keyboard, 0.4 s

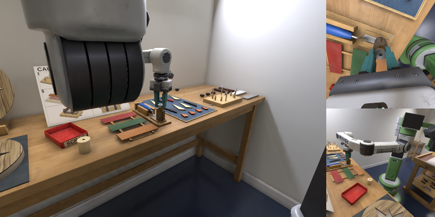R -8 269 774, 0 100 0, 93 0 -38, 28. Base. Camera 367, 1 35 94, 100 -2 0

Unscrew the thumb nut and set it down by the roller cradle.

> q43 x28
